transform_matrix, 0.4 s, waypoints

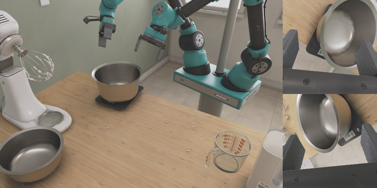R 632 -329 239, 54 46 -70, -20 -74 -64, 94. L 589 -77 235, 62 9 -78, 59 -72 38, 94. Camera 1290 572 641, -60 -58 -55, -70 71 0
right matrix: 0.816 -0.198 0.543 0.632 -0.487 -0.741 0.463 -0.329 0.310 -0.642 -0.701 0.239; gripper: 0.094
left matrix: 0.526 0.588 0.615 0.589 0.693 -0.715 0.091 -0.077 0.493 0.379 -0.783 0.235; gripper: 0.094

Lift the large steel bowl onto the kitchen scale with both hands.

right matrix: 0.812 -0.206 0.547 0.630 -0.495 -0.740 0.455 -0.331 0.311 -0.640 -0.703 0.243
left matrix: 0.529 0.586 0.614 0.588 0.691 -0.718 0.090 -0.077 0.493 0.376 -0.784 0.239
